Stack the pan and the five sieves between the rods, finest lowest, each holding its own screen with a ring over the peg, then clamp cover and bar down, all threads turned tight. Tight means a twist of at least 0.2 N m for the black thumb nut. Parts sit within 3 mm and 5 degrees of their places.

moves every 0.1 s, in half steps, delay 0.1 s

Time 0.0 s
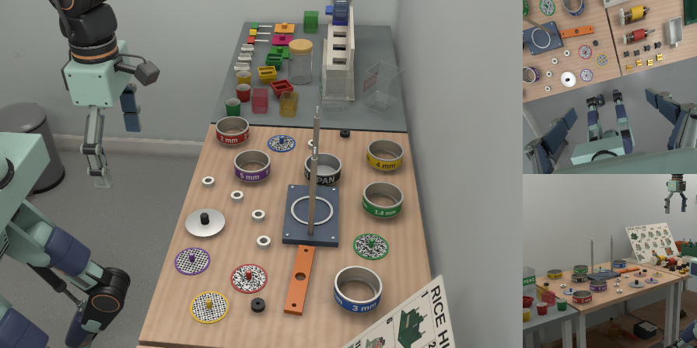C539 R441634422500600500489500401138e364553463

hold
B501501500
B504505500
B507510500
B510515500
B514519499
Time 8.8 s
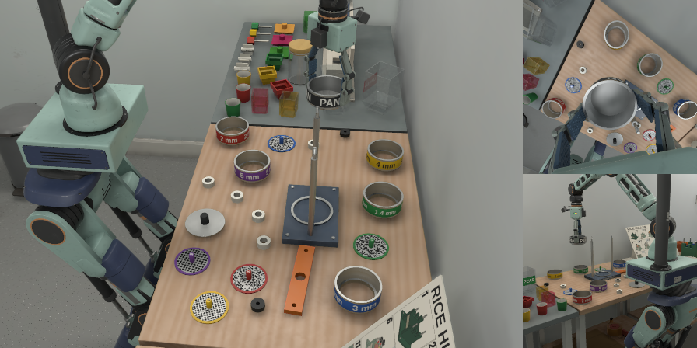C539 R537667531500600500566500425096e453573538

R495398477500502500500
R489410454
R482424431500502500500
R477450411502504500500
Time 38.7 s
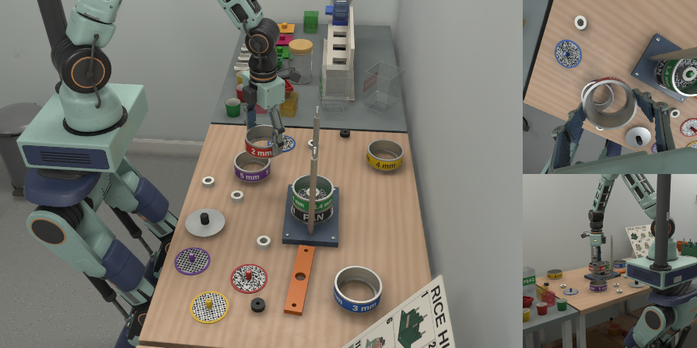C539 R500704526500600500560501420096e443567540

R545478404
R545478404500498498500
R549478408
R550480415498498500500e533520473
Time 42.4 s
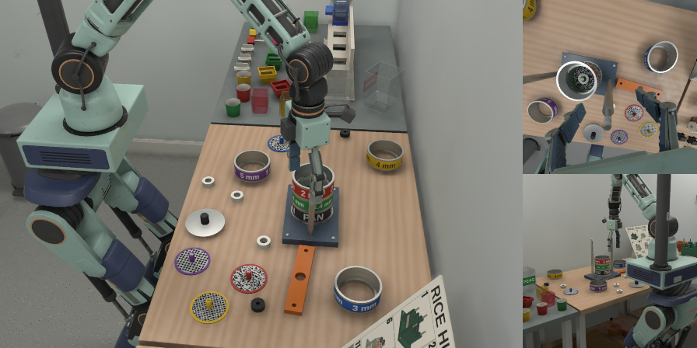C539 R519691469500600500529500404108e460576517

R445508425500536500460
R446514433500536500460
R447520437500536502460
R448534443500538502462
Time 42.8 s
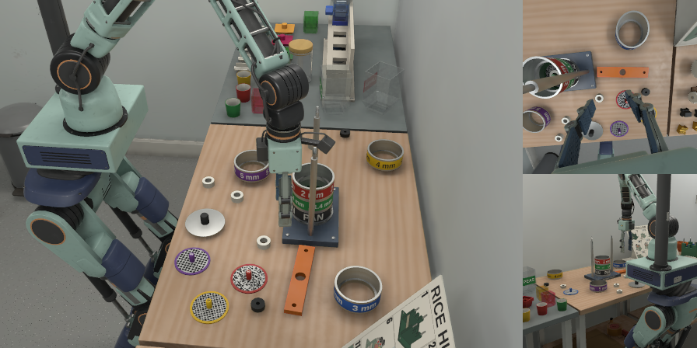C539 R507693453500600500502500400061e459576511

R451548452498536500500
R453564466498536500500
R455576477500536500500
R461580488500530500500e529534480
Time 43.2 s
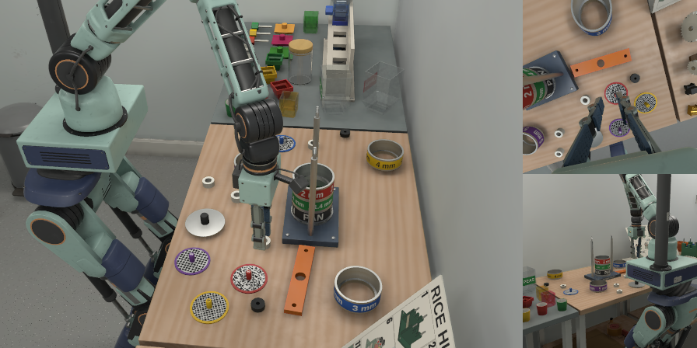C539 R496706444500600500474500404030e462579504

R468576495500526500500e529534484
R480558501498520500500e518526487
R486540500498512500500
R492518501500506500500
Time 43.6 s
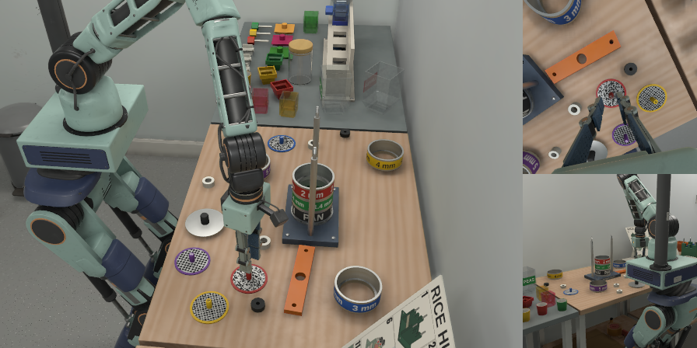C539 R490720443500600500457500410030e467586500

R498506502
hold
hold
R500516500
R500534500
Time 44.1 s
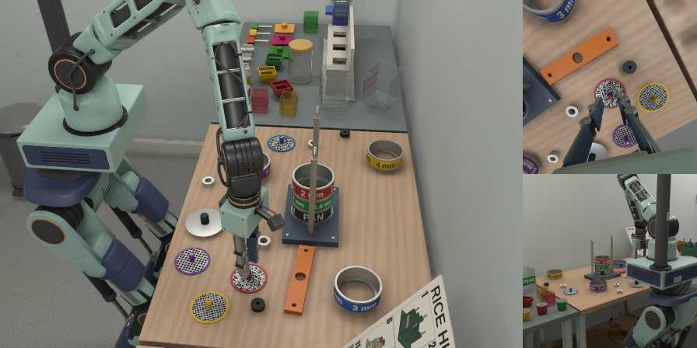C539 R489722443500600500455500411030e468588499

R500538498500500502500
R500530498
R502516500
R500506500
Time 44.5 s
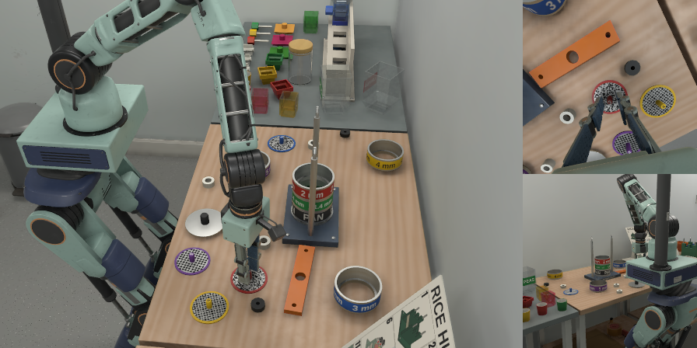C539 R489729443499600500455500411030e471592496

hold
R500500500500500500470
hold
hold
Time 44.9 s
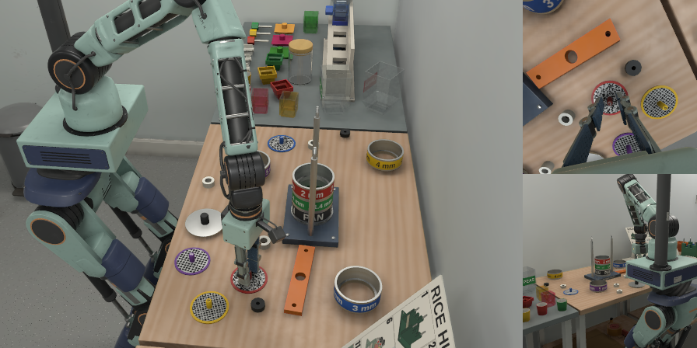C539 R489730443499600500455500411029e471593496

hold
hold
hold
hold
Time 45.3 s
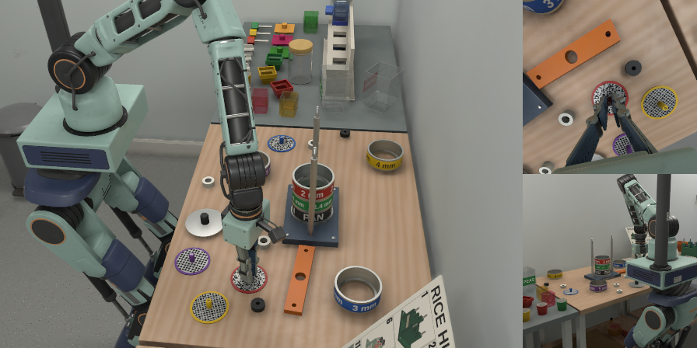C539 R489730443499600500455500411011e471593496

hold
R501476508500498500500
R503452519500496500500
R507436546500492500500
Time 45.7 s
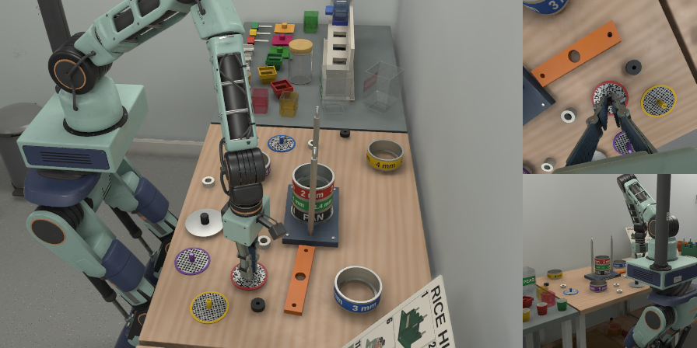C539 R490726444500600500456500410010e470591497

R509434572500490500500
R513436585500490500500e468450578
R514442591502490502500
R514444593502488502500
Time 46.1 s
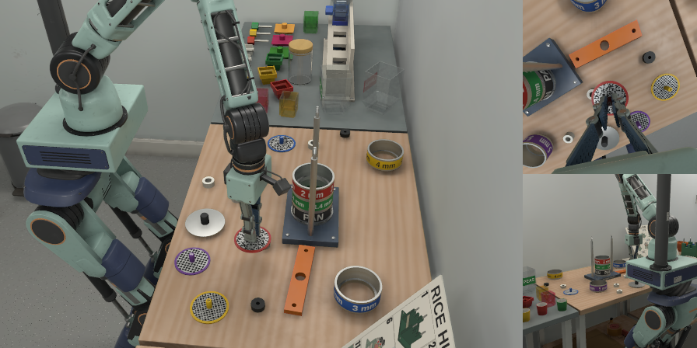C539 R492712459500600499463499407010e463579511

R514444593502488502500
R516444592502490500500
R522446590502490500500
R538450583500490502500
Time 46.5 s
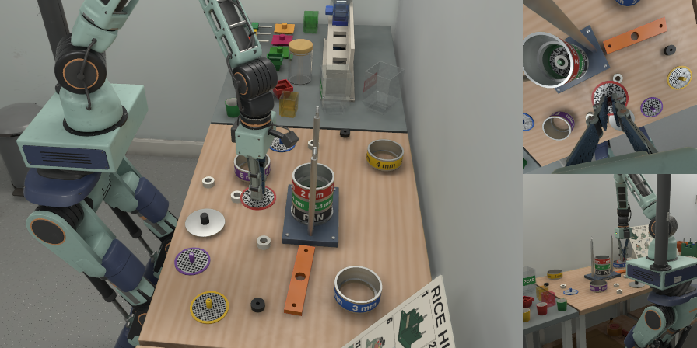C539 R495699480500600500471500404010e452570525

R562456568500492502500e494502542
R589470540502494500500e526524528
R599486513
R599496499
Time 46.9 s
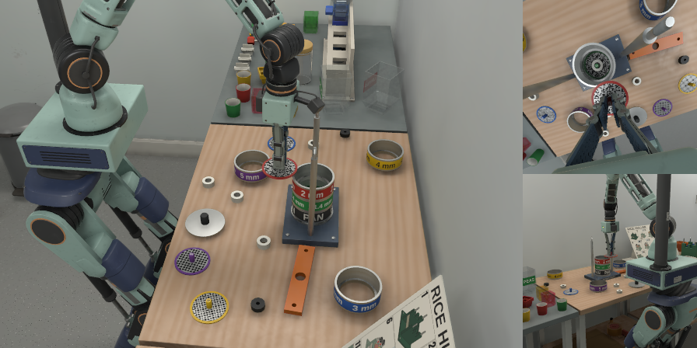C539 R510691492499600500476499403010e450570534

R584502493
R558508493
R533514495
R515510496
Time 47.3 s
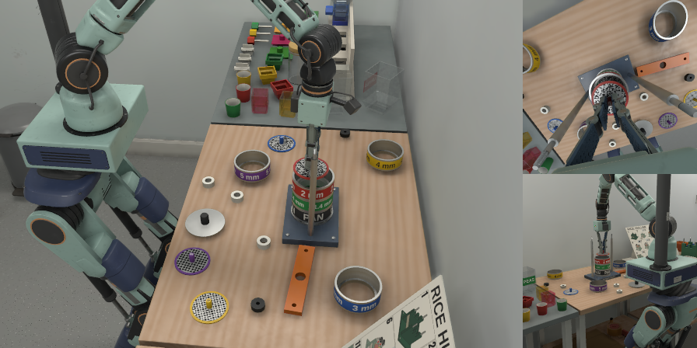C539 R526692492499600500476500403010e461579532

R504504499
hold
hold
R500516500
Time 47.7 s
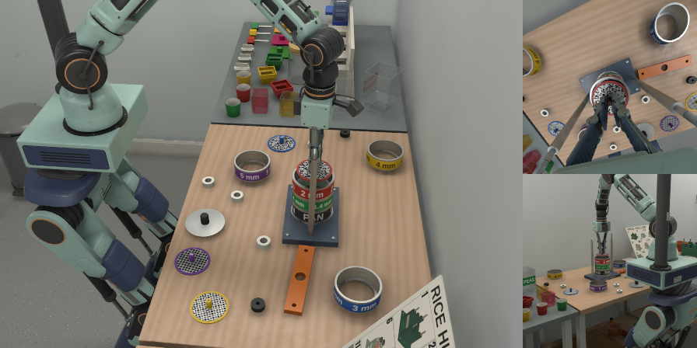C539 R527693491500600500476500403010e463580532

R500532500
R500542500
R498542500
R498538500498500500500
